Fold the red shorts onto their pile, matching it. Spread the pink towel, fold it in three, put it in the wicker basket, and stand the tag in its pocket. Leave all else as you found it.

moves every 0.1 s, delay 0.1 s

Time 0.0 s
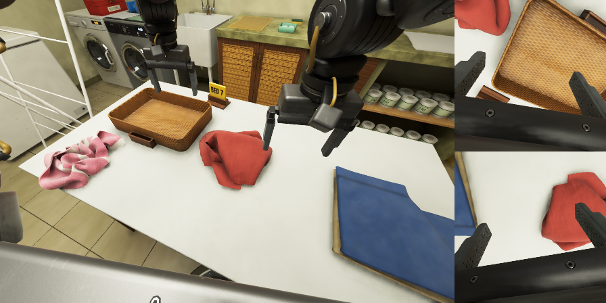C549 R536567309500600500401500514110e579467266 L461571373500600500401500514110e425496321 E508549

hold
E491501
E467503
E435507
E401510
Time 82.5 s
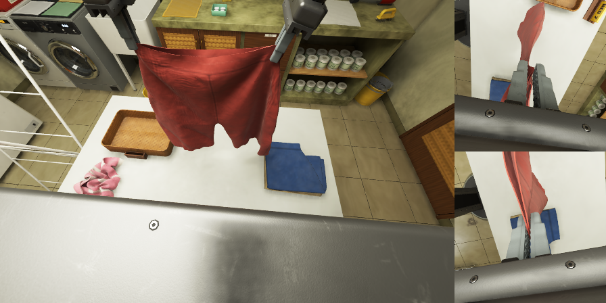C562 R529566351474597503509500600004e593488302 L443562358500600500508500600009e404484308 E505562

hold
hold
hold
hold
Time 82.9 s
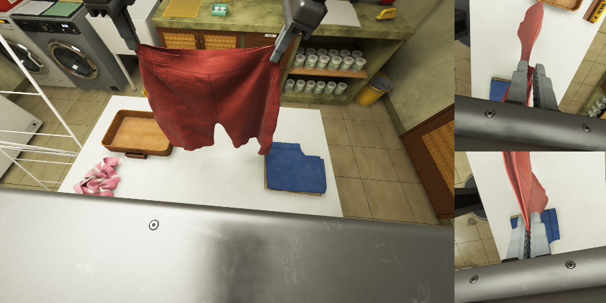C562 R529566351474597503509500600004e593488302 L443562358500600500508500600009e404484308 E505562

hold
hold
hold
hold
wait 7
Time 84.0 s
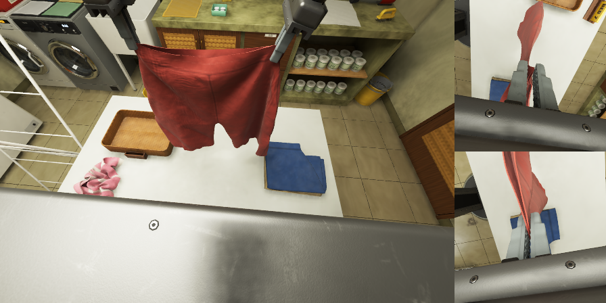C562 R529566351474597503509500600004e593488302 L443562358500600500508500600009e404484308 E505562

hold
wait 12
B494500500
B482500500
B469500499
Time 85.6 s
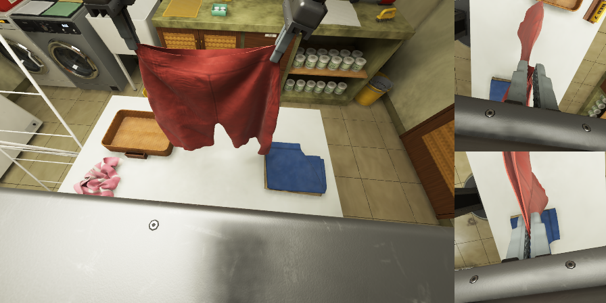C562 R529566350474597503509500600004e593488301 L443562358500600500508500600009e404484307 E505562

R499496492500500500500 B457500497
B448500497
B441500497
B437501498
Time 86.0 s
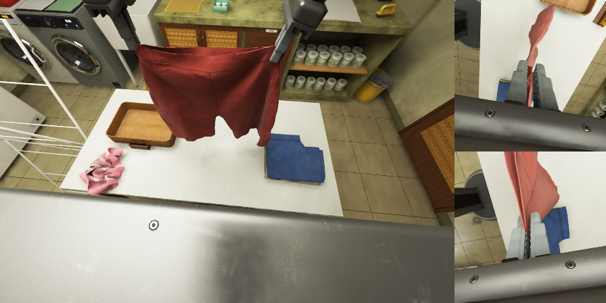C562 R529566350474597502509501600004e593488300 L443562357500600499508501600009e404484306 E505562

B437501498
B440500500
B447500502
B456500501
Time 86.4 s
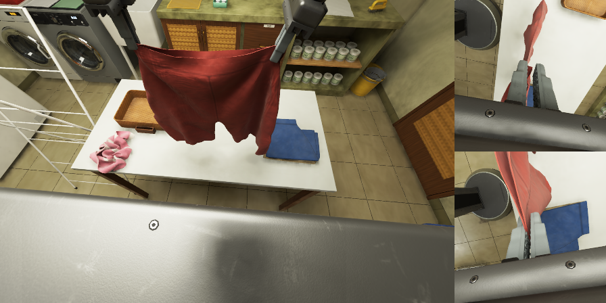C562 R529565351474597502509500600004e592488303 L443562358500600500508500600009e404484309 E505562

B468500500
B481500500
B493500499
B501500495
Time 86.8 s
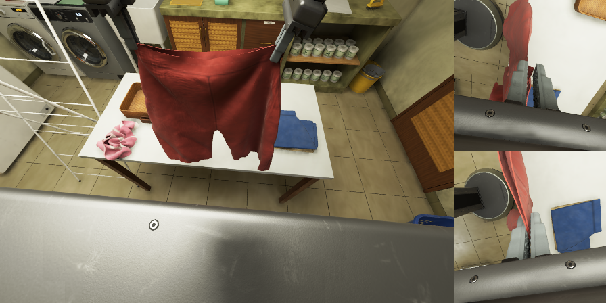C562 R529565351474597503509500600004e593488304 L443561358500600500508499600009e405484310 E505562

B504500488
B506500479
B507500470
B509500462
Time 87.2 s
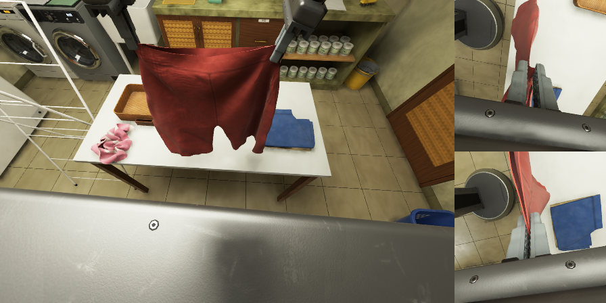C562 R529566350474597502509500600004e593488301 L443562358500600499508501600009e405484307 E505562

R503498497 L503498498 B511500454
B513500447
B514499440
R502501502 L501501502 B516499433
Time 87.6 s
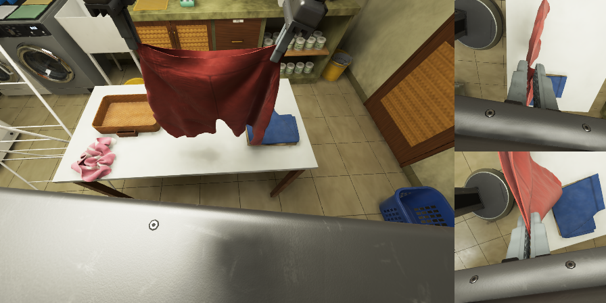C562 R530565351474597502509500600004e593488303 L443562358500600500508500600009e405484309 E505562

B517499430
B518499426
L502498498 B519499423
B520499418
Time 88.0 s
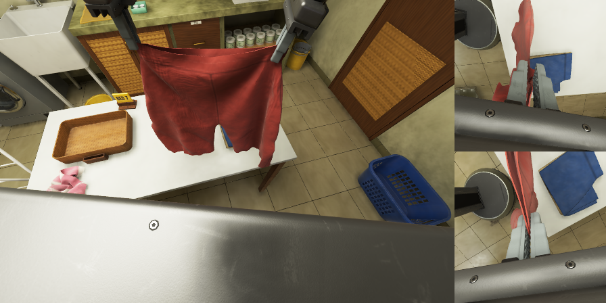C562 R530566350474597502509500600004e593488302 L444562358500600500508500600009e405484308 E505562

L501499500 B520499417
B520499417
B520499417
B519499419
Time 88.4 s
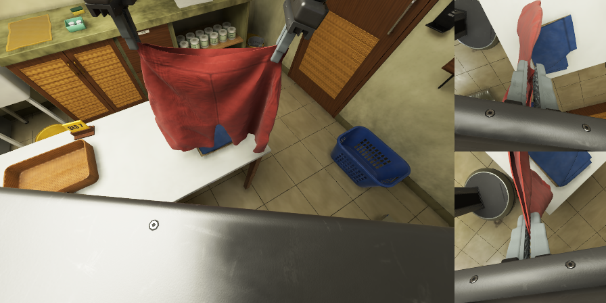C562 R530566350474597502509500600004e593488302 L444562358500600500508500600009e405484308 E505562

B519499420
B518499424
B518499427
B517499432
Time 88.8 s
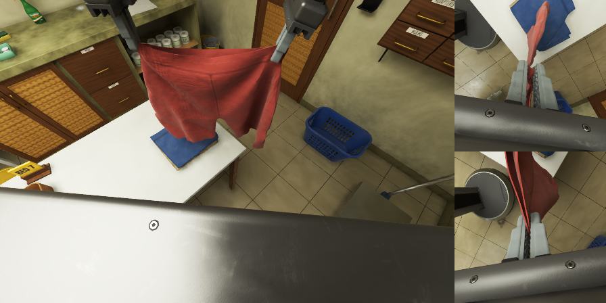C562 R530566350474597502509500600004e593488302 L444562358500600500508500600009e405484308 E505562

B515499438
B513499443
L499499498 B512499451
R499498497 B510499460
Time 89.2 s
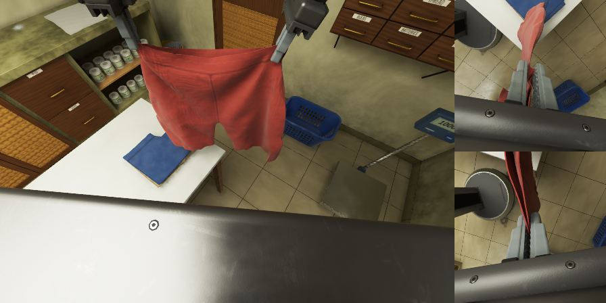C562 R530566350474597502509500600004e593488301 L444562358500600500508500600009e405484308 E505562

B508499468
B506499475
R498499499 B504500484
R497499500 L497499498 B502500492
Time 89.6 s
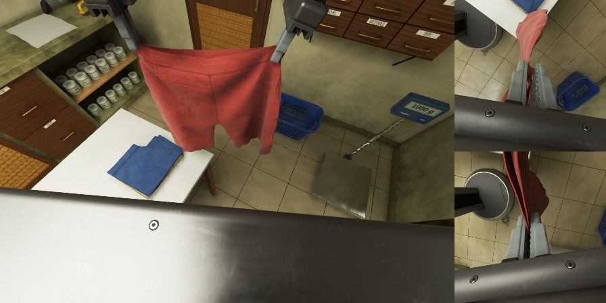C562 R530566350474597502509500600004e593488302 L443562358500600500508500600009e404484308 E505562

R498499499 B501500501
L498499498 B502500509
B504500519
B506500527
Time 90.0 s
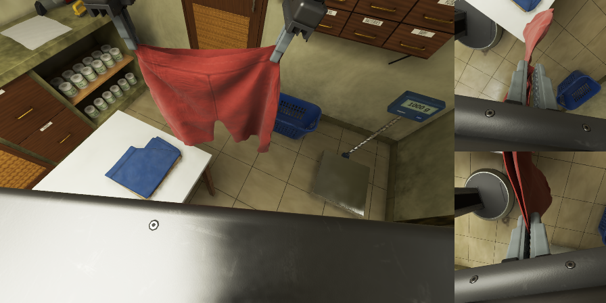C562 R529566351474597502509500600004e592488302 L443562358500600500508500600009e404484308 E505562

R498500502 L498501501 B508500535
B510500543
B512500551
B513500557
